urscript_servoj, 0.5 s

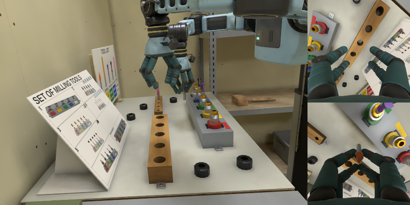R joints 91 26 -96 104 89 -85 -58, 424 -45 154, 0 -1 -100, -72 70 -1, 7, tips 19 -11 131, 19 12 131, -19 5 128, -19 -7 128. L joints 98 41 -91 96 96 -93 -94, 494 161 236, 0 0 -100, 86 51 0, 46, tips 19 30 131, 19 -31 131, -19 -31 131, -19 31 131. Torso joints 716. Base. Camera 474 827 376, 7 -95 -29, -100 -5 -9
servoj([1.5852, 0.4609, -1.6709, 1.8180, 1.5523, -1.4848, -1.0149]) # right
rq_move(239) # right
set_thumb([0.019, -0.011, 0.131]) # right
set_index([0.019, 0.012, 0.131]) # right
set_middle([-0.019, 0.005, 0.128]) # right
set_ring([-0.019, -0.007, 0.128]) # right
servoj([1.7108, 0.7124, -1.5856, 1.6751, 1.6781, -1.6313, -1.6380]) # left
rq_move(151) # left
set_thumb([0.019, 0.030, 0.131]) # left
set_index([0.019, -0.031, 0.131]) # left
set_middle([-0.019, -0.031, 0.131]) # left
set_ring([-0.019, 0.031, 0.131]) # left
set_torso([0.716])
set_base([0.000, 0.000, 0.0000])

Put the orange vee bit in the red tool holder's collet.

servoj([1.6032, -0.0204, -1.6034, 1.6372, 1.6004, -1.5373, -0.7172]) # right
rq_move(255) # right
set_thumb([0.019, -0.007, 0.130]) # right
set_index([0.019, 0.005, 0.129]) # right
set_middle([-0.019, 0.007, 0.128]) # right
set_ring([-0.019, -0.007, 0.130]) # right
servoj([1.7084, 0.7134, -1.5869, 1.6771, 1.6760, -1.6279, -1.6372]) # left
rq_move(150) # left
set_index([0.019, -0.032, 0.131]) # left
set_middle([-0.019, -0.030, 0.131]) # left
set_torso([0.717])
set_base([0.000, 0.000, -0.0002])
